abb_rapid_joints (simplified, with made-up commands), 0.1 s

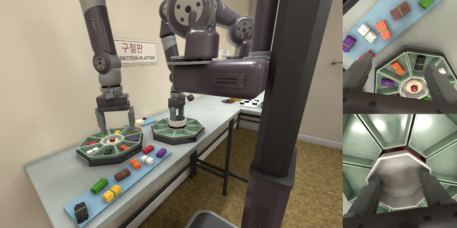R joints -29 56 20 115 1 -12 22, 306 -54 72, 1 0 -100, -11 99 0, 68. L joints 23 36 25 124 2 -5 -71, 301 294 150, 0 0 -100, 72 70 0, 91. Torso joints 900. Base. Camera -167 553 372, 61 -72 -33, -77 -63 -4
T_ROB_R: MoveAbsJ [-28.9,55.5,20.1,115.5,0.7,-11.8,21.7], v10, fine, tool0;
T_ROB_R: g_MoveTo 67.8;
T_ROB_L: MoveAbsJ [23.4,36.4,24.9,123.7,1.9,-5.1,-71.0], v10, fine, tool0;
T_ROB_L: g_MoveTo 90.7;
Set_torso [899.6];
Set_base [0.0,0.0,0.0];

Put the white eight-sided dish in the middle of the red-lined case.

T_ROB_R: MoveAbsJ [-29.0,57.1,20.3,114.1,0.7,-12.3,21.7], v80, fine, tool0;
T_ROB_R: g_MoveTo 69.7;
Set_base [0.0,0.2,0.0];
